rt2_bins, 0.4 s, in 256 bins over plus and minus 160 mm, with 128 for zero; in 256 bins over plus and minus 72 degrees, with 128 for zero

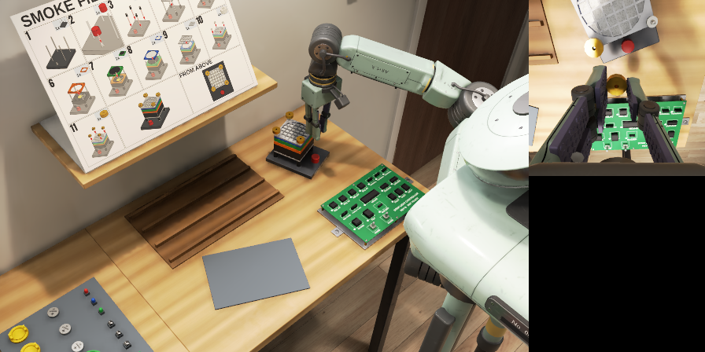R 686 -99 158, -1 1 -100, -2 -100 -1, 20. Base. Camera -129 732 1164, 54 -44 -71, -62 -78 1

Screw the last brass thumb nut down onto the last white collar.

0 165 101 126 128 128 146 226 128 128 128
